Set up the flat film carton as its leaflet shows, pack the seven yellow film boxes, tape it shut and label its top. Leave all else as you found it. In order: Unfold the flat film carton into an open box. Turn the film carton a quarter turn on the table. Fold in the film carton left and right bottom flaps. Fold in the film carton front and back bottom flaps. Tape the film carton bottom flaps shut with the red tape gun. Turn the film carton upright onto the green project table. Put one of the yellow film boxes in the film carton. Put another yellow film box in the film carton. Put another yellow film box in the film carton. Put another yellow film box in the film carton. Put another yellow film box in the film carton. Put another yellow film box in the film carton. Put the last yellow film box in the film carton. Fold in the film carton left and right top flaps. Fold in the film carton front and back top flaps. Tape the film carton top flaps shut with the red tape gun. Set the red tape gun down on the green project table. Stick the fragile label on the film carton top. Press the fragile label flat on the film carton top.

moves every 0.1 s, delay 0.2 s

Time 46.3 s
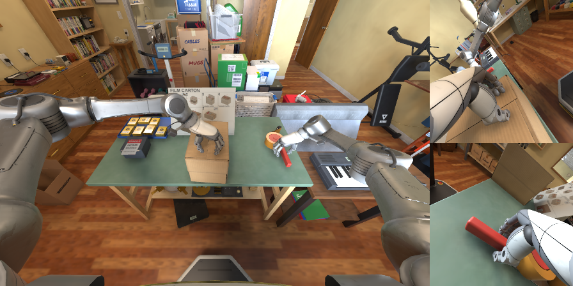C546 R598661383500600500400500501032t515527634i525576635m506576636r489577631e614584307 L493614349500600500400500504042t514477634i525419635m506418635r488416631e390552320 E500546

Rt500500499i500495500m500495500r500496500
Rt500499500i500495500m500495500r500496500
Ri500495500m500494500r500496500
Rt500499500i500495500m500494500r500496500
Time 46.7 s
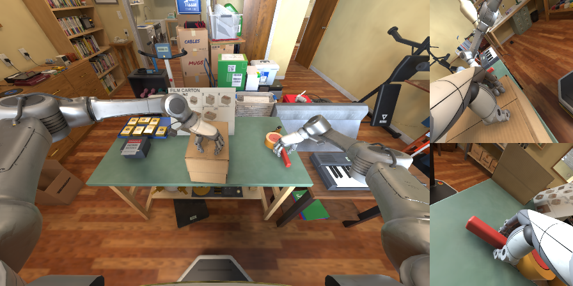C546 R598661383500600500400500501023t515530634i525569636m506569636r489571631e614584307 L493614349500600500400500504042t514477634i524419635m506418635r488416631e390552320 E500546

Ri500494500m500499500r500496500
Ri500494500r500496500
Rt501509498i499496498m500496498r500495500
Rt503526492i498488494m500491496r500492500
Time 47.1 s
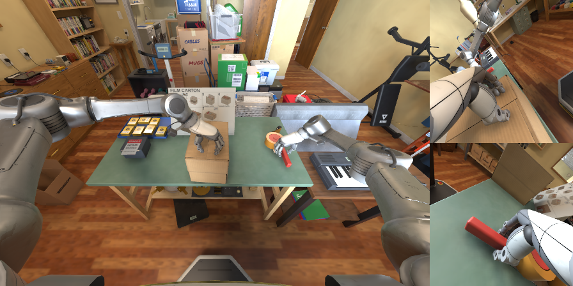C546 R598661383500600500400500501021t515528634i525564636m506565636r489566631e614584307 L493614349500600500400500504042t514477634i525419635m506418635r488416631e390552320 E500546

Rt505541483i497480490m499487494
Rt506544480i496477489m499487494r500493497
Rt505544480r500491496
Rt506544480
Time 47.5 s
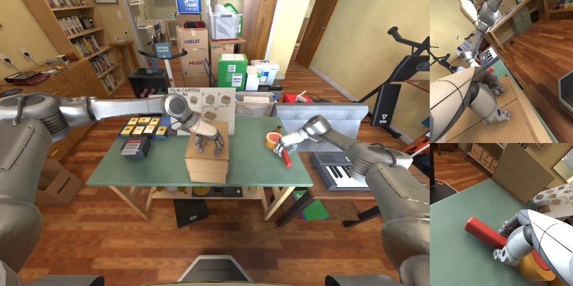C546 R598661383500600500400500501016t515530634i527562635m506563635r489563632e614584307 L493614349500600500400500504042t514477634i525419635m506418635r488416631e390552320 E500546

Rt506544480r500493497
Rt506544479i491480490
R498498498t506544479i491479490
R494495498498502500500t506544479r500492497
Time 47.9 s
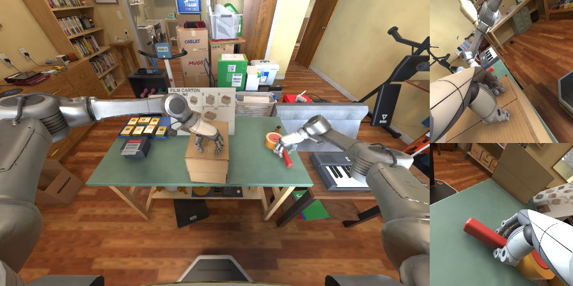C546 R598661383500600500400500501015t515529634i531560634m506562635r489563632e614584307 L493614349500600500400500504042t514477634i525419635m506418635r488416631e390552320 E500546

R488490497495504501500t506544479
R480482496492508501500t506544479i493477489
R472477495489511501500t506543480
R467472495487513502500t506542481i495475488m500487494
